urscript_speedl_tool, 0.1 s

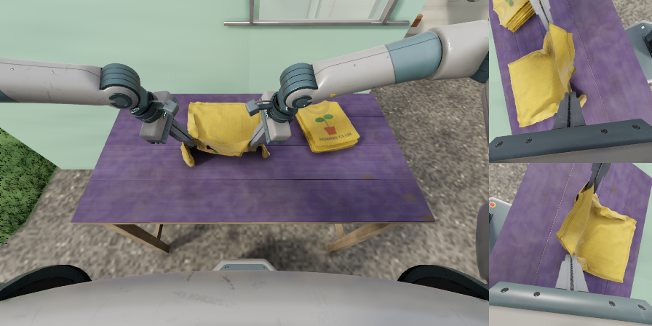R 32 522 404, -31 93 18, -16 -23 96, 2. L -171 521 405, 32 93 18, -15 24 -96, 3. Base. Head 0 58. Camera 652, 0 85 53, 100 0 0

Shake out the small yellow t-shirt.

speedl(in_tool([0.042, -0.051, 0.049, -0.06, 0.01, 0.10]), a=5) # right
rq_move(255) # right
speedl(in_tool([0.048, 0.043, 0.045, 0.04, 0.03, -0.04]), a=5) # left
rq_move(255) # left
set_base([0.000, 0.000, 0.00])
set_head([0.00, 0.00])
